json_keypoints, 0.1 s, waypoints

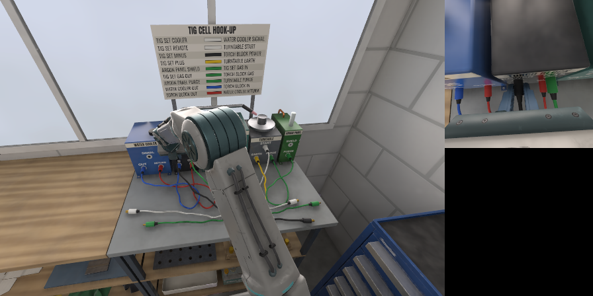R 688 219 121, 50 -3 -86, -5 -100 1, 17. Base. Head -11 37. Camera 9 134 654, 79 -15 -60, -18 -98 0
{"arm": {"points": [627.9, 222.8, 224.3, 689.0, 237.6, 120.5, 687.1, 200.5, 120.7]}, "base": [0.0, 0.0, 0.000], "head": [-0.185, 0.641]}

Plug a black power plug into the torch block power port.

{"arm": {"points": [626.3, 222.6, 223.3, 689.3, 245.2, 120.3, 686.7, 192.9, 120.6]}, "base": [-0.1, 0.0, 0.001], "head": [-0.175, 0.649]}
